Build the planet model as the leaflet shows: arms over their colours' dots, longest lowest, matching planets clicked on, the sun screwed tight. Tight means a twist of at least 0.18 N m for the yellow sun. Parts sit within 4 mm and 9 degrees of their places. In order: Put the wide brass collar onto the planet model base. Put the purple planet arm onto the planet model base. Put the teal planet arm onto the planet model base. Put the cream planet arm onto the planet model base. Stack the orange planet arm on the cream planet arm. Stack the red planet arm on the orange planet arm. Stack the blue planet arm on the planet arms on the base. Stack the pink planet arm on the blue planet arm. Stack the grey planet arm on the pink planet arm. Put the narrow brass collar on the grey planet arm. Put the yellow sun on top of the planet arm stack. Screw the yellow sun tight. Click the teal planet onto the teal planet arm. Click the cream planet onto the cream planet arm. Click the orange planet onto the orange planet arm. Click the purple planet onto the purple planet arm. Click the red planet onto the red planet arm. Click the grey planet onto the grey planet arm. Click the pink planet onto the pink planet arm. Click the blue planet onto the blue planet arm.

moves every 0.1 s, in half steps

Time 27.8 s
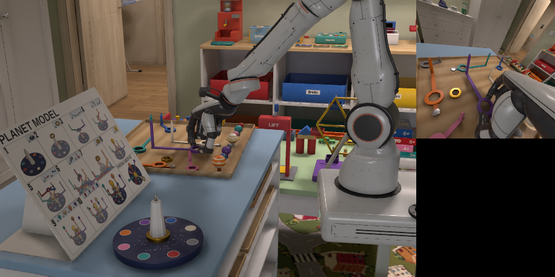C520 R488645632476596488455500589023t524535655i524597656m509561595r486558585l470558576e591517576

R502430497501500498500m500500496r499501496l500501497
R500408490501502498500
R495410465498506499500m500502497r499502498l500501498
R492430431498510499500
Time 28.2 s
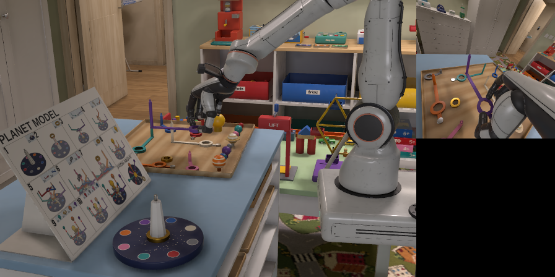C520 R488627630476596489457499590023t524535655i524597656m509562590r486559581l469559573e603516570

R488454404498514499500
R484476392498518499500m500501499r500502499
R484490389498520499500
R485492388498520499500
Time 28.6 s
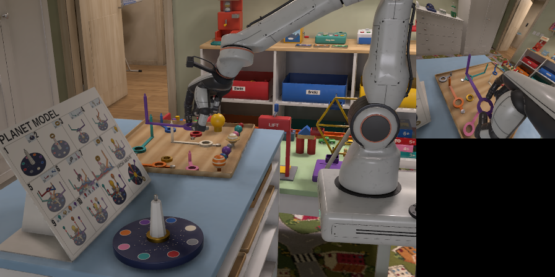C520 R485620608474596493470498595024t524535655i524597656m509564589r486561580l469559572e608516569

R485492388497520498500
R483492387497518498500
R485492388497518498500
R486492390497518498500
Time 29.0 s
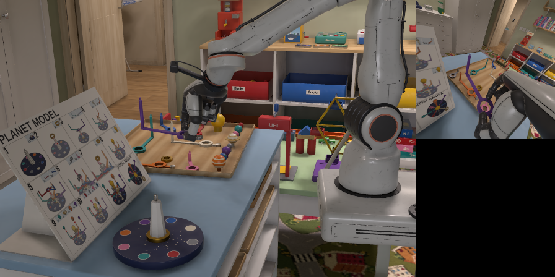C520 R482618584473596498486498599024t524535655i524597656m509564589r486561580l469559572e601516570

R484492389497518498500
R484492389496520499500
R486492390496520499500
R484492389498518499500
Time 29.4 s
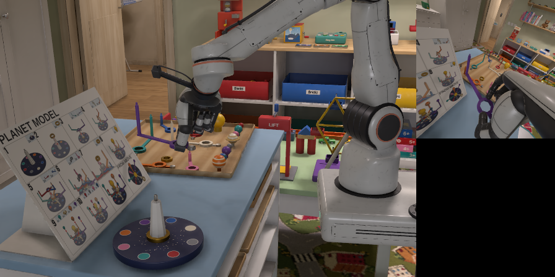C520 R479616563473596501500499600024t524535655i524597656m509564589r486561580l469559572e588518563

R484490389498518499500
R484490389497520501500
R485490388497520501500
R486492390498518499500
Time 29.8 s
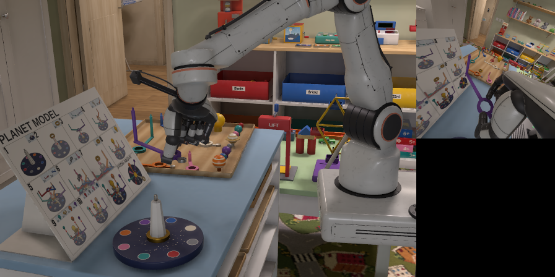C520 R475614536474596506517499599024t524535655i524597656m509564589r486561580l469559572e574523551

R484490392497518501500
R484490389497520501500
R485494395497520501500
R485502395497518501500
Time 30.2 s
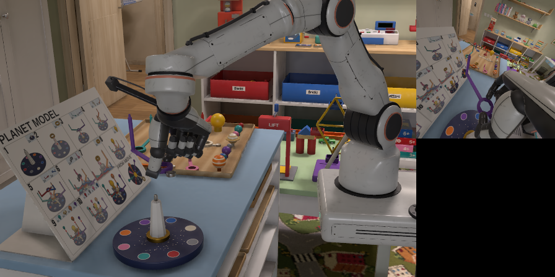C520 R472612512476597509532499595024t524535655i524597656m509564589r486561580l469559572e561534536

R488516419499514502500
R492536458499508502500
R496536485
hold
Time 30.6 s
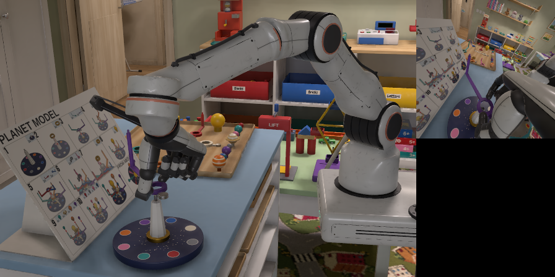C520 R470618500476597511539499592024t524535655i524597656m509564589r486561580l469559572e554544527

R502500501
hold
Rt500508497i501491497r500500499
Rt500505498i500494499
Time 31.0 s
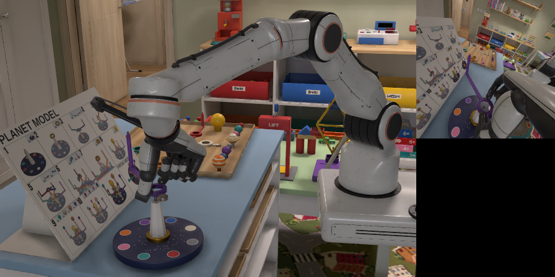C520 R469618500476596510539500592024t524535655i524597656m509564589r486561580l469559572e554544528

Ri501494499
hold
hold
hold
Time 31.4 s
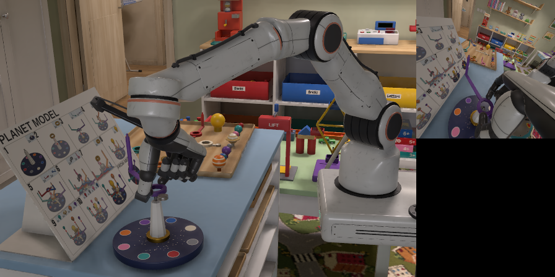C520 R469618500476596510539500592025t524535655i524597657m509564589r486561579l469559572e554544528

hold
R503496502
hold
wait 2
R501510506
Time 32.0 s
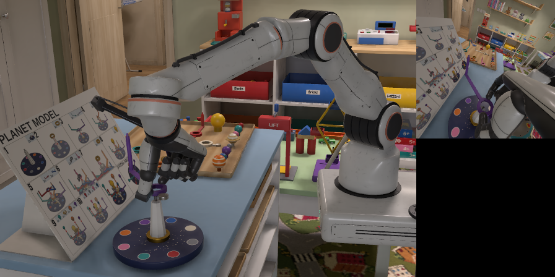C520 R470618500476596510539500592025t524535655i524597657m509564589r486561579l469559572e554543528

R502524508
R501540506
R501552503t501507498i501493497
R502564501t501508498i501492497
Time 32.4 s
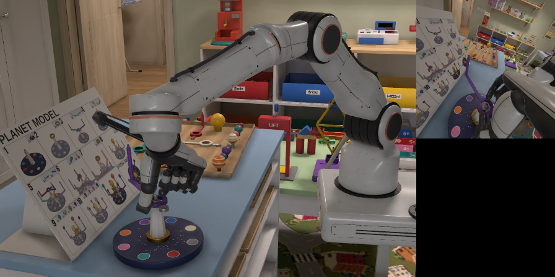C520 R469627501476596511539500592024t524535655i524597657m509564589r486561579l469559572e553545527

R503564502t501509497i501490496
R503556502t501511497i502490496
R502544501t501512497i502489496
R502530501t501512496i502488495
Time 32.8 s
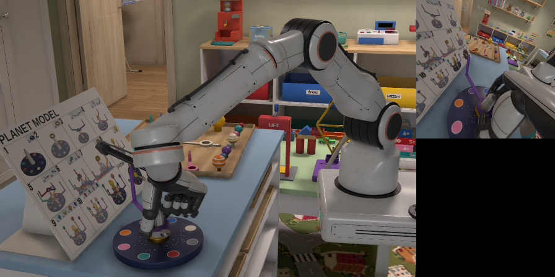C520 R469640501476596511539499592024t524535655i524596656m509564589r486561579l469559572e551548525

R502520501
hold
hold
Rt501510497i502490496
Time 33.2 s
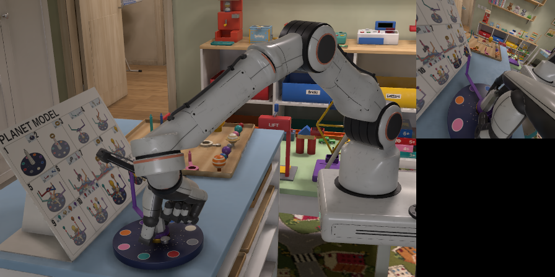C520 R469643501476596510539500592024t524535655i524596656m509564589r486561579l469559572e551549525

R502498501t501507498i501493498
Rt501505499i501495499
Ri501495498
hold
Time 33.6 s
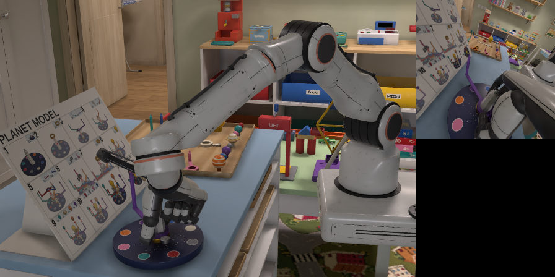C520 R469643501476596510539500592024t524535655i524597657m509564589r486561579l469559572e551548525

hold
Rt500503499i500497499
Rt500500499i500500501
Rt500499500i500501500
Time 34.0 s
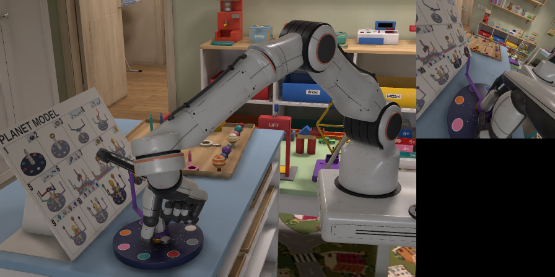C520 R469643501476596510539500592025t524534655i524597657m509564589r486561579l469559572e551548525

Rt500498500i500502500
Rt500498500
Rt500497501i500503500
Rt499497503i499504502m500498506r500498505l501498504
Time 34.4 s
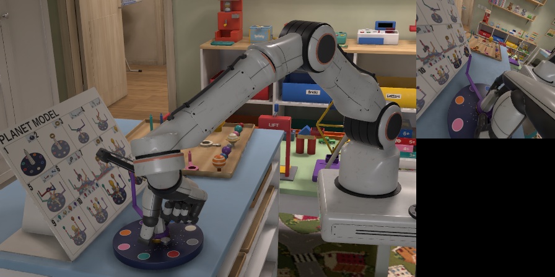C520 R469643501476596510539500592029t524531655i524600657m509564589r486561579l469559572e551549525

Rm500497510l500498504
Rt499500502m500498512r500498510l501497508
Rm500500509r500498507l500499505
Rt500501500m500500503r500500505l500500504
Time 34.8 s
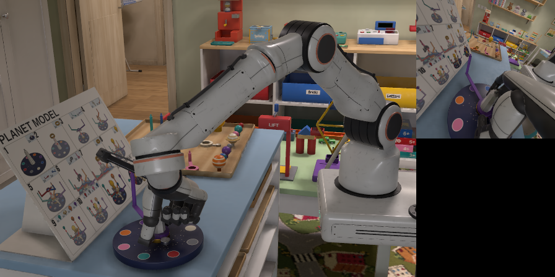C520 R469643501476596510539500592031t523530658i523603659m509561601r486558589l469556580e551549525

Rm500501504r500500503l500500502
R501492503m500501504r500500503l501500502
R501478503m499501505l501500502
R502458501r500499502l501500502
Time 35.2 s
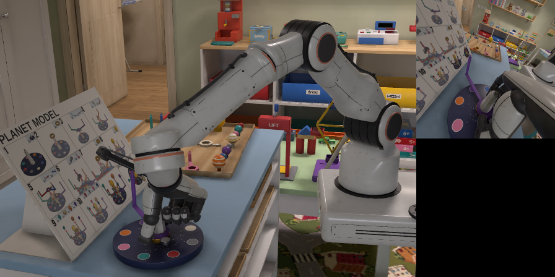C520 R469641501476596510539500592031t523531658i523603659m509562606r486558593l470556583e551548525

R502440501
R502420504m500500499l500499501
R499406512500498500500
R495414535500494500500m501499498
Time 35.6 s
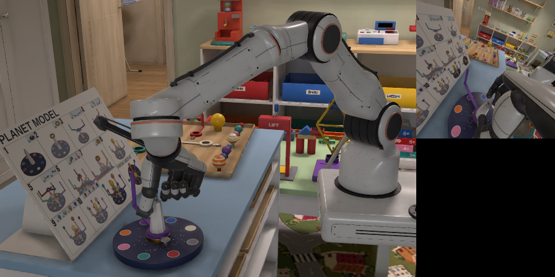C520 R469625502476596510538500593031t523531658i523603659m508562607r486557594l470555584e554543528

R487442571500488500500
R484478598500482500500
R480498610502480501500
R480508610502480501500
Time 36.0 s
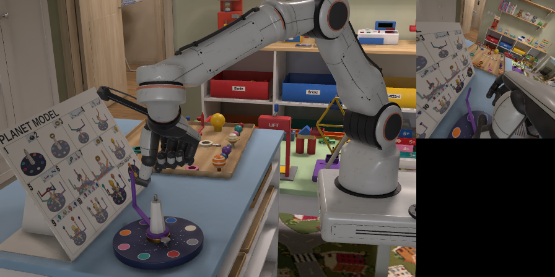C520 R465618521475597506526501597030t523531658i523603659m509561605r486557594l469555584e560533540

R480512610502480501500
R483510610502482501500
R482510611502482501500
R481510613502480501500
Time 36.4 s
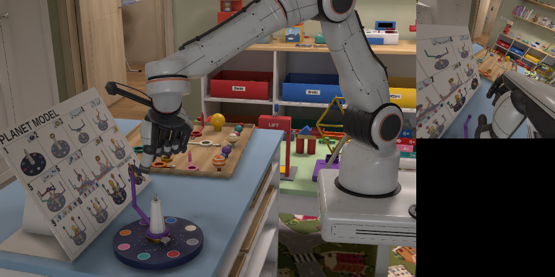C520 R461621541474597503513501599030t523531658i523603659m509561605r486557594l469555584e566526552

R480512610502480501500
R480512610502480501500
R481510608502480501500
R482510611502482501500
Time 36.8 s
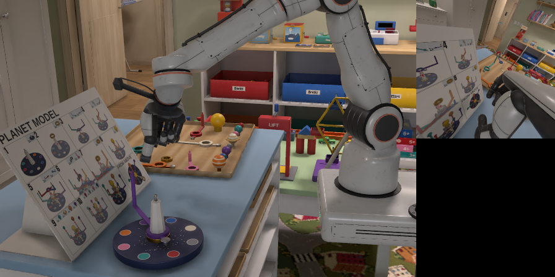C520 R456624568475597498494501600030t523531658i523603659m509561605r486557594l469555584e571522561

R482510611503482502500
R481512613503480502500
R480512610501480503500
R481510608501482503500
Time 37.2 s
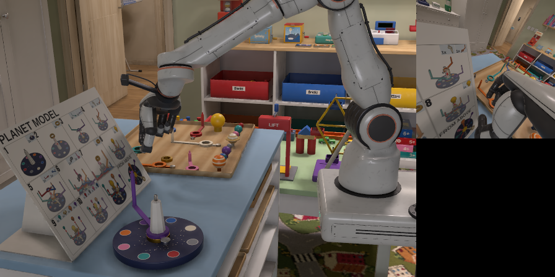C520 R452627591475597494479501598030t523531658i523603659m509561605r486557594l469555584e572522568

R480510610502482504500
R480510610502480504500
R480512610503480502500
R481510608502482501500
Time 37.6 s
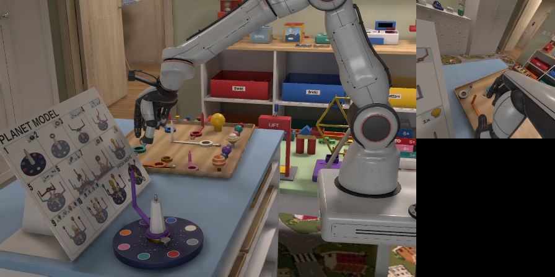C520 R447630615476597490464501593030t523531658i523603659m509561605r486557594l469555584e569523576

R479512612501482503500
R478512609502482504500
R481516606502482504500
R485524585502486504500
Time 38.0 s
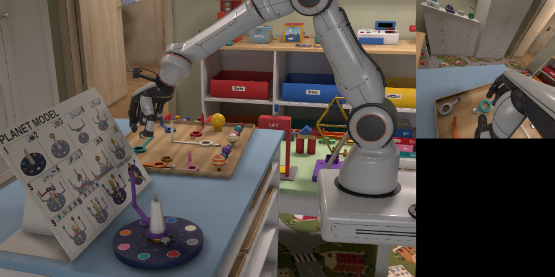C520 R442633638478597487450501587030t523531658i523603659m509561605r486557594l469555584e563527586

R493536549502492504500
R499534519
R501518506
hold
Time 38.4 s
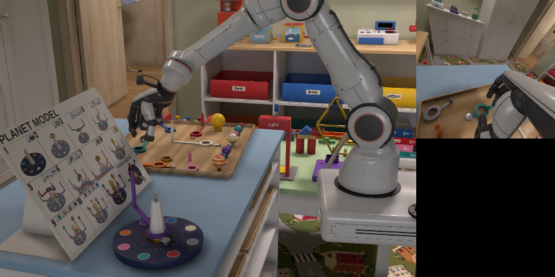C520 R441640644478596486447500585030t523531658i523603659m509561605r486557594l469555584e559530590

hold
hold
hold
hold
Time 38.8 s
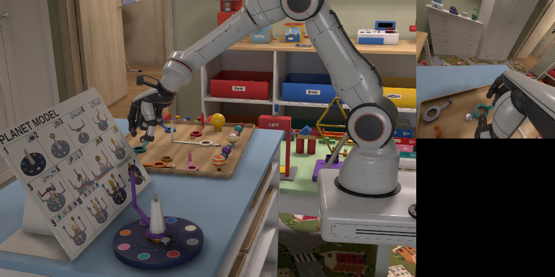C520 R441640644477596487447499585030t523531658i523603659m509561605r486557594l469555584e559530590

hold
hold
R501498498
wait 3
R500516500
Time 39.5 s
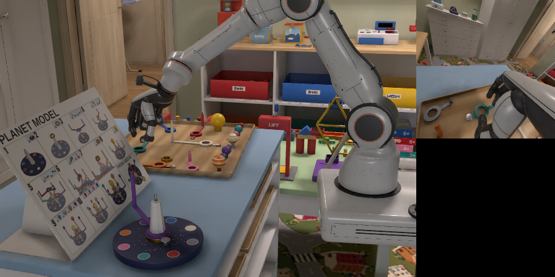C520 R441640644477596487447499585030t523531658i523603659m509561605r486557594l469555584e559530590

R500534500
R501540498
R500528500500500500500
R503524499
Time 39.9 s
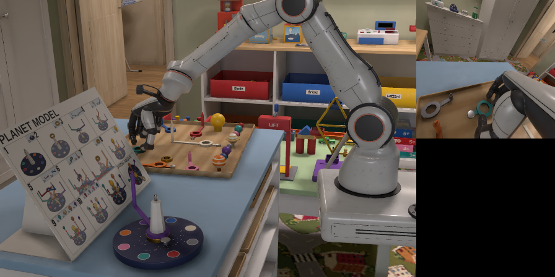C520 R441646644477596486447500585030t523531658i523603659m509561605r486557594l469555584e556532591

R503520499
R503510499
hold
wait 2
Ri500500501
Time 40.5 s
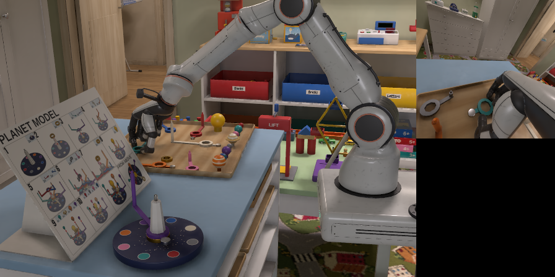C520 R441649644477596486447500585030t523530657i523603659m509561605r486557594l469555584e555533591

hold
hold
Rt501505498i501495498
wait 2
Ri500496499
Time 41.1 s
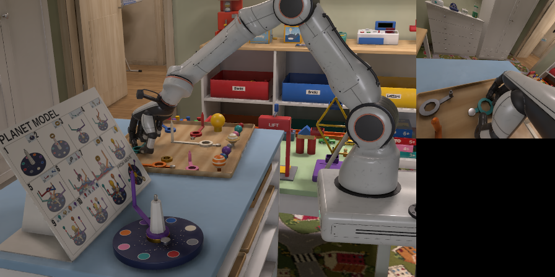C520 R441650644478596486447500585024t524534655i524598657m509561605r486557594l469555584e555533591

Rt499499501i500497499
Rt499503500i501494498m500500497r500501497l501501498
Rt500508499i502490496m500499495r500500496l501501496
Rt500510498i502489496r500500496
R502494501t501512496i502488496m500500495r500500496l501501496
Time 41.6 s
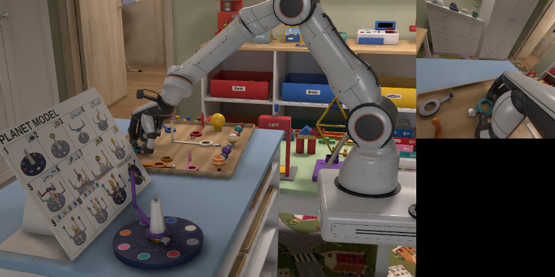C520 R441650644478596486447500585022t524535655i524595656m509561601r486557590l470556581e555533591

R502480501t501513495m500500495r500500496l501501497
R508462496500498500500t501511496i502490497m500500496r500500496l501501497
R517446485500492500500t501507497i501493498m500500496r499501496l500501497
R531438476500484500500t500505498i500494498m500500496r499501496l500500497
